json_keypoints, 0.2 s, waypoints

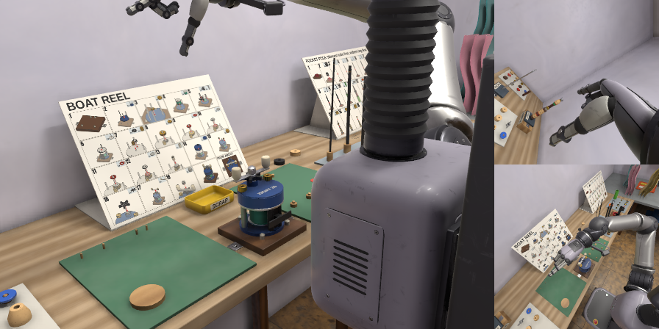R 397 53 405, 28 60 -75, 9 76 64, 60, tips 13 -11 103, 13 88 104, 5 36 62, -8 34 55. Base. Camera -158 409 429, 69 -64 -35, -69 -72 -5
{"arm": {"points": [363.0, -18.8, 495.5, 393.4, 22.2, 379.8, 400.6, 83.2, 430.9], "thumb": [12.7, -10.6, 103.2], "index": [13.0, 87.6, 104.4], "middle": [5.1, 36.3, 62.5], "ring": [-8.2, 33.6, 55.3]}, "base": [0.0, 0.0, 0.000]}

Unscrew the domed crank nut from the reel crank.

{"arm": {"points": [387.2, -70.7, 430.4, 399.0, -65.8, 304.5, 419.6, 5.4, 334.6], "thumb": [12.5, -10.3, 103.3], "index": [13.6, 89.0, 104.3], "middle": [5.1, 36.3, 62.4], "ring": [-8.1, 33.6, 55.2]}, "base": [0.0, 0.2, 0.000]}
